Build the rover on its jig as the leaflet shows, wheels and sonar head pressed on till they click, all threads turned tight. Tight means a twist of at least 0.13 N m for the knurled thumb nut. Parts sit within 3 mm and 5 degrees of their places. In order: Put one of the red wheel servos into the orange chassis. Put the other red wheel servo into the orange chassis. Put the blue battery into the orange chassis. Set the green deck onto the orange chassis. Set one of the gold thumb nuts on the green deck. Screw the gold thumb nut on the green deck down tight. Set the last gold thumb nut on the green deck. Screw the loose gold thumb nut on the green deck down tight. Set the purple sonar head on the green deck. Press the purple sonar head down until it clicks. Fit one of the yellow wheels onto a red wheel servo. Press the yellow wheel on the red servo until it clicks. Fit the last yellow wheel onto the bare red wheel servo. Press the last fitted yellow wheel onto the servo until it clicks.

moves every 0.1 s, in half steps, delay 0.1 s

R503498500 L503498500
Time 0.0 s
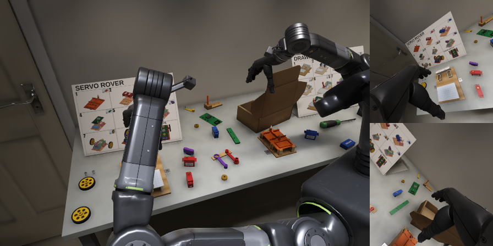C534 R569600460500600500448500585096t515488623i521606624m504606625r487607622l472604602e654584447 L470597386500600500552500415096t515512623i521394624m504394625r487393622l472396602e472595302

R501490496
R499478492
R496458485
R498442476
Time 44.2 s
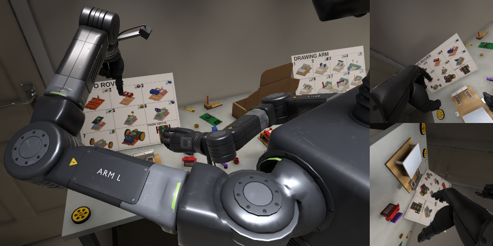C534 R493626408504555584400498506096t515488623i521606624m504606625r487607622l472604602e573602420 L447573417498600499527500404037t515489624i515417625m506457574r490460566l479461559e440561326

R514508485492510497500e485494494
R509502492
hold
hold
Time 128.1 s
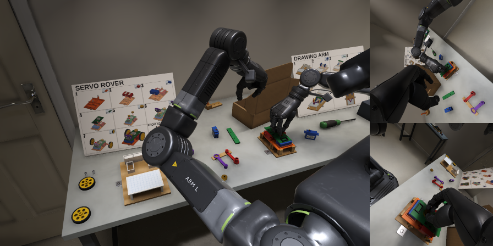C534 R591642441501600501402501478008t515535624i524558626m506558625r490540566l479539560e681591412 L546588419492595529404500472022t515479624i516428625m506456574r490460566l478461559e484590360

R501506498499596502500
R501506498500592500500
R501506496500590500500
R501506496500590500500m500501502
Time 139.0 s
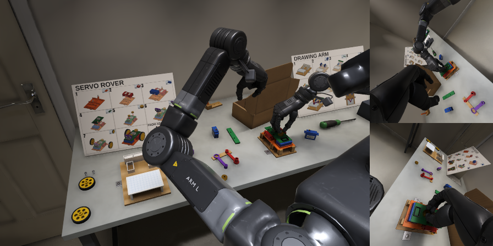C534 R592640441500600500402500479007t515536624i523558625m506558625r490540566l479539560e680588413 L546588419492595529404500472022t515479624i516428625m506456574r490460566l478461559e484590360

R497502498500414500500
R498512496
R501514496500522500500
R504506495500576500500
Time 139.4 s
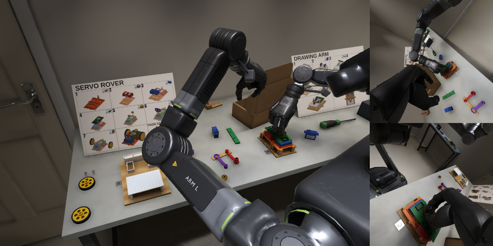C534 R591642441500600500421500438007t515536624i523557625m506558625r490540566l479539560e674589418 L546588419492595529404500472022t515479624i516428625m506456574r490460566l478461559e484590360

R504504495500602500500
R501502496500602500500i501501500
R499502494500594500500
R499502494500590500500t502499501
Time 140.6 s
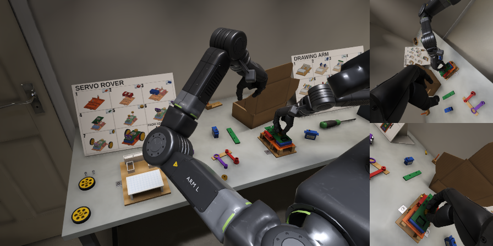C534 R592642441500600500470500595007t514537624i524558625m506559626r490540566l479539560e676587416 L546588419492595529404500472022t515479624i516428625m506456574r490460566l478461559e484590360

R495502496500618500500t505497501e383476569
R494502495502620501500t504496501m500496498e381472558
R494502495503604500500t504496501e400460540
R495502496503560500500e438474519
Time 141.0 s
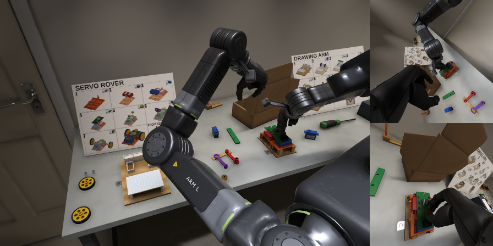C534 R591642441500600500548500588007t515537624i523558625m506559625r490540566l479539560e654580427 L546588419492595529404500472022t515479624i516428625m506456574r490460566l478461559e484591360

Rt504496501
R495502496502504501500m500495499
Ri501499500m500494498
R495500496t499500500
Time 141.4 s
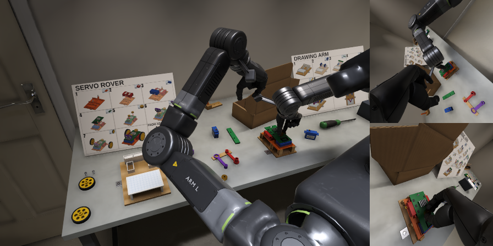C534 R591642441501600500562499578011t518533625i523558625m507560626r490540566l479539560e651579428 L546588419492595529404500472022t515479624i516428625m506456574r490460566l478461559e484590360

Rt499501500
R495494496t498502499m499493498
R495486496500496503500e502480497
R497484498500462503500t498502499e533474483
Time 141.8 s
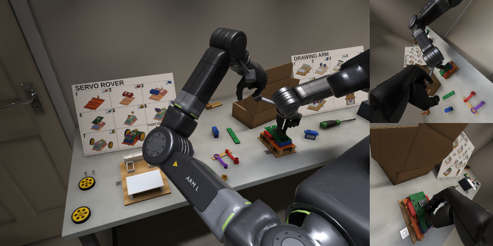C534 R591642441501600500562500579009t517534624i524557625m506559626r490540566l479539560e651578428 L546588419492595529404500472022t515479624i516428625m506456574r490460566l478461559e484591360

R498488496499418502500t498501500e574490468
R502494494499390502500e608524454
R502496494502382501500
R501498496502386501500
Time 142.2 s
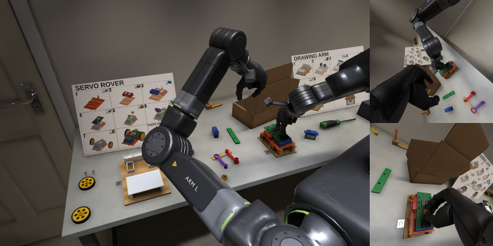C534 R591641440500600499500501600006t515535624i524557625m506555625r490540566l479539560e670580420 L547588419492595529404500472022t515479624i516428625m506456574r490460566l478461559e484590360

R498496499502390501500m500498498
R497496498502396501500i499500500m501500499
R500498497500404500500m501502501
R501500498500410500500m500504502
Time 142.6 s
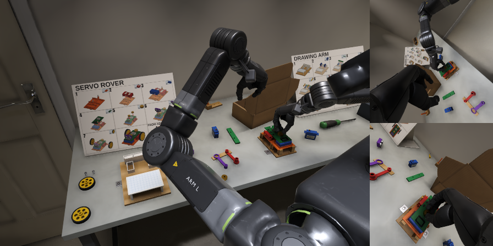C534 R591640440501600500433501574006t515535625i524558625m506554624r490540566l479539560e685588408 L546588419492595529404500472022t515479624i516428625m506456574r490460566l478461559e484590360

R502498501500412500500
R500496500502414501500
R500496500500414503500m500501500e493494510
R498498499500412500500
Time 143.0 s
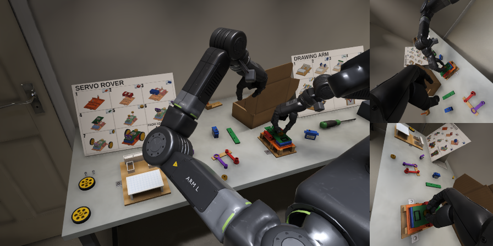C534 R592640441500600500403500523007t515535625i523558625m506557625r490540566l479539560e686589407 L546588419492595529404500472022t515479624i516428625m506456574r490460566l478461559e484590360

R498498499500410500500
R498498496500402500500
R500498497500392500500
R497500498500404500500
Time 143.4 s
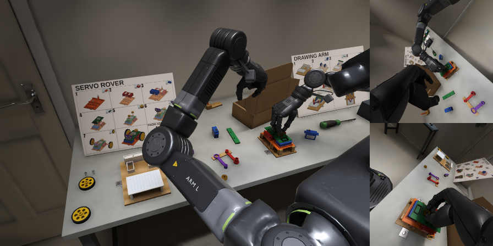C534 R592640441501600500410501457008t515535624i523558625m506558625r490540566l479539560e677586415 L546588419492595529404500472022t515479624i516428625m506456574r490460566l478461559e484590360

R497510498499446502500
R501514496500504500500
R504508495501562498500
R504502495503596500500
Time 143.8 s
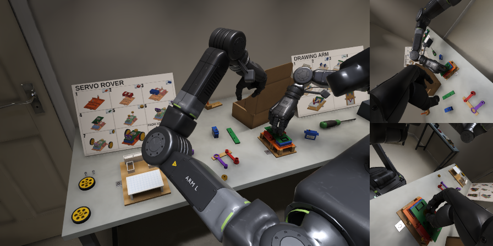C534 R591642441501600500413500451007t514536624i523557625m506558625r490540566l479539560e676587416 L546588419492595529404500472022t515479624i516428625m506456574r490460566l478461559e484590360

R501502496502604501500
R501502496500598500500t502500500i501501500
R500502497500592500500
R499502494500590500500
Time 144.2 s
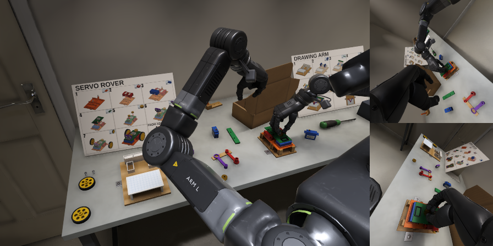C534 R592642441501600500402501518008t514536624i524557625m506559626r490540566l479539560e686589407 L546588419492595529404500472022t515479624i516428625m506456574r490460566l478461559e484590360

R499502494500586500500t502500500m500497499
R499502494500586500500m500497500
R498502493502588501500
R498502493502592501500e469480531 Le500500503
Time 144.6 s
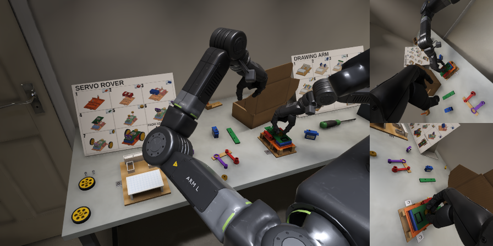C534 R592642441501600500429501571008t514536624i524557625m506559626r490540566l479539560e686590407 L546588419492595529404500472022t515479624i516428625m506456574r490460566l478461559e484590360

R496502495502596501500t503500501i500501501m500496499
R496502495500600500500m500496498
R496502495500608500500i499501501e405466569
R496502495500614500500
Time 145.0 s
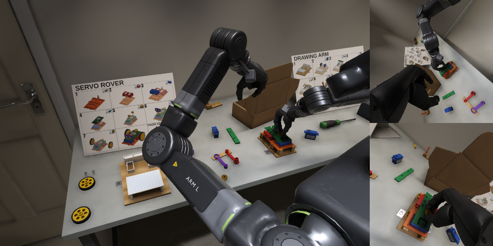C534 R592642441500600499491501600008t515536625i524558626m506559626r490540566l479539560e672584418 L546588419492595529404500472022t515479624i516428625m506456574r490460566l478461559e484590360

R495502496501620498500t503500500m500496498e379472564
R495500496503616500500
R494494495503578500500i500501500m500495498
R495486496502530501500
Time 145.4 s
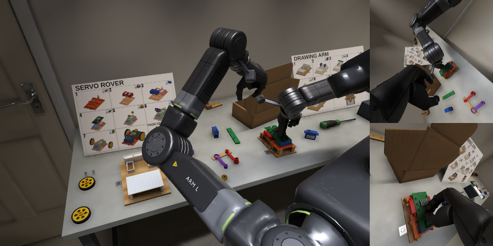C534 R591642441500600500560500580008t516536625i523558626m506560626r490540566l479539560e652580428 L546588419492595529404500472022t515479624i516428625m506456574r490460566l478461559e484590360

R498486496500466500500m500494497
R501490496500416500500t500500499i501500500
R501494496500388500500t498500499i500499499
R501496496502380501500t498500500
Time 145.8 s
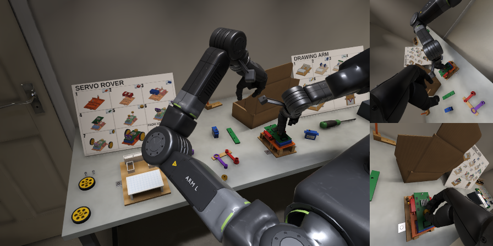C534 R591641440500600499518501598006t517536624i524558626m506555624r490540566l479539560e664582423 L546588419492595529404500472022t515479624i516428625m506456574r490460566l478461559e484590360

R500496497502384501500m500501501
R500498497502388501500m500503501
R498498499502396501500m500503501
R500496500499404502500m500502501
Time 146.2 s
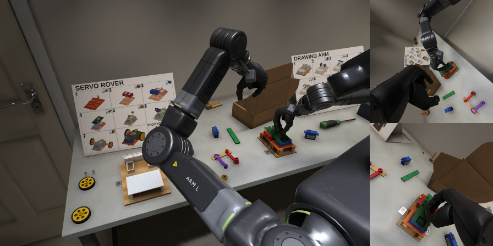C534 R591641440501600500444500583007t515536625i523558625m506557625r490540566l479539560e683588410 L546588419492595529404500472022t515479624i516428625m506456574r490460566l478461559e484590360

R500496500499410502500
R500496500500412503500
R500498500500414503500
R500496500502414501500e489492514
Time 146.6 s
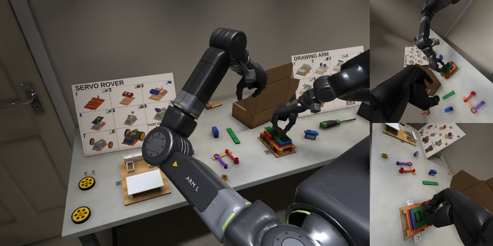C534 R592641441500600500406500534007t515536625i523558625m506558625r490540566l479539560e687590406 L546588419492595529404500472022t515479624i516428625m506456574r490460566l478461559e484590360

R498498499500410500500
R498496499500404500500
R500498497500398500500
R498498499502390501500
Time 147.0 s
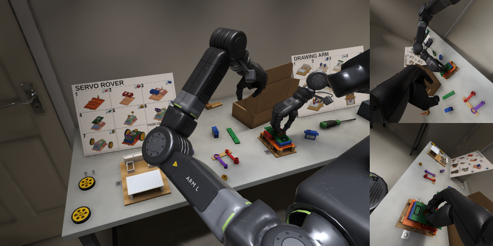C534 R592641441501600500405501470007t515536625i523558625m506558625r490540566l479539560e680588413 L546588419492595529404500472022t515479624i516428625m506456574r490460566l478461559e484590360

R497504498499414502500
R498512496
R501512496500522500500
R502506497503578500500
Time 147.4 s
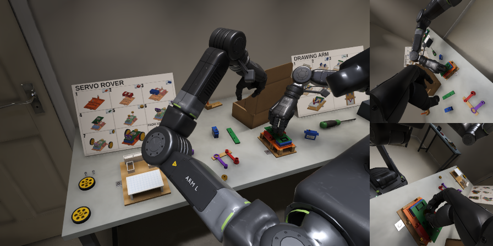C534 R591642441500600500418500442007t515536624i523558625m506558625r490540566l479539560e674589418 L546588419492595529404500472022t515479624i516428625m506456574r490460566l478461559e484590360

R504504495501602498500
R502504494500602500500
R501504496500596500500t502498500
R499504494500592500500
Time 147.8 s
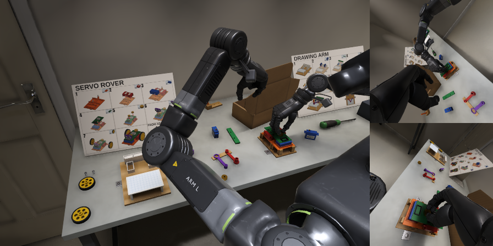C534 R591642441501600500400501507006t513537624i523558625m506559626r490540566l479539560e685590408 L546588419492595529404500472022t515479624i516428625m506456574r490460566l478461559e484590360

R500504493500588500500t503497501i501500501
R500504493500588500500m500498499
R499504492500588500500
R498502493502588501500t503497501e480488523
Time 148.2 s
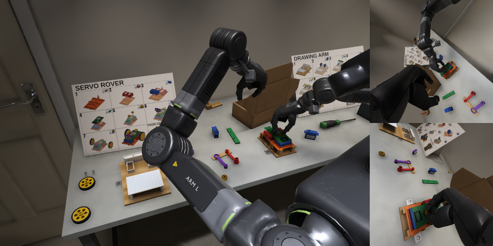C534 R592642441501600500422501563006t514537624i524557626m507559626r490540566l479539560e687591407 L546588419492595529404500472022t515479624i516428625m506456574r490460566l478461559e484590360

R498502493502594501500t504497501
R498502493502600501500t504496501i500501500e442472554
R495502494502606501500m499497499
R495502494500614500500
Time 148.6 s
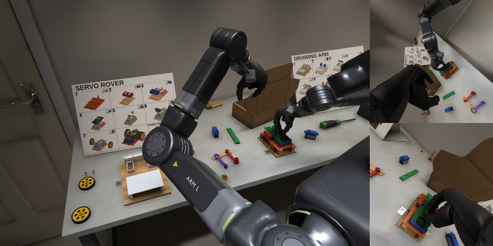C534 R592642441500600500479500598007t515536624i524557625m506559626r490540566l479539560e676586416 L546588419492595529404500472022t515479624i516428625m506456574r490460566l478461559e484590360

R494502495500618500500i500502500
R494502495502620501500t503497501e378480558
R496502495503602500500m500497498e398470538
R496500495503560500500
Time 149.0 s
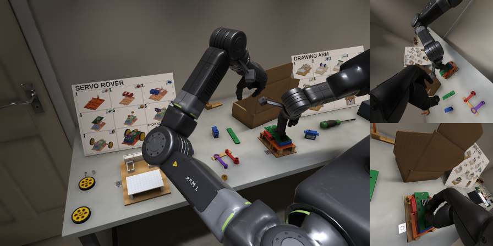C534 R591643441500600500554500584012t517533625i524559625m506560626r490540566l479539560e654581428 L546588419492595529404500472022t515479624i516428625m506456574r490460566l478461559e484590360

Rt500501500i500499500m501495498
Rt499504499m501496498r500500499
Rt499510497i499497499m500495498r500500498l500500498
Rt498509497r500500497l501500497
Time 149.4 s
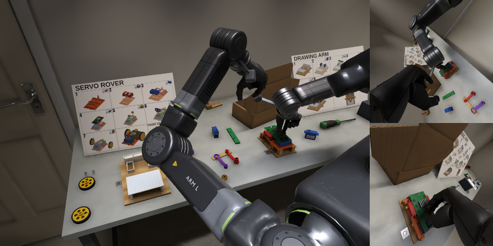C534 R591643441500600500562499578010t517534625i524558625m507561626r490540566l479539560e651580428 L547588419492595529404500472022t515479624i516428625m506456574r490460566l478461559e484590360

R498492496i499497499r500500497
R498484496499498502500t499506498r500500497l501500497e501478496
R500484497499464502500t500505498i500498499r500500497e530472483
R498488496499418502500t500505498i500498499m500494497l500501498e571490469
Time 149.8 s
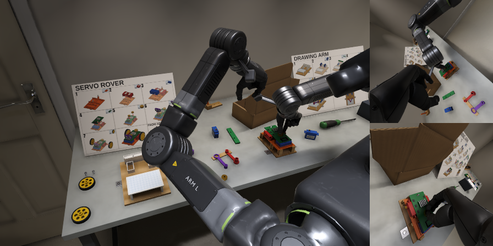C534 R591641441500600499555500583000t516543622i523555624m506556624r490540562l479539556e653577427 L546588419492595529404500472022t515479624i516428625m506456574r490460566l478461559e484590360

R501496496502390501500t500504499i500498499r500501498l500501498e609522455
R502498497502382501500t499492503i501503502m500503502r500500503l500500502
R504498498502384501500t500495502i500502501m500502501r500500505l500499505
R501496498502390501500t500493503i500502501m500502502r500500502l500500502
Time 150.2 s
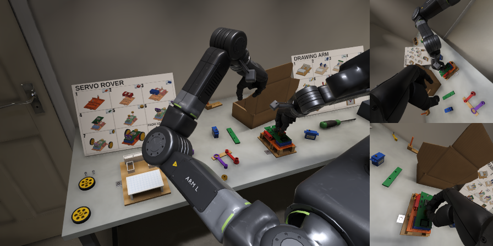C534 R591641440501600499480501598003t515539623i524557625m506557625r490540564l479539557e675583416 L547588419492595529404500472022t515479624i516428625m506456574r490460566l478461559e484590360

R498496499502398501500t500496501m500501501r500500502l500500502
R498496499502404501500r500500502
R500498500500408503500t500499500
R500498500499418502500
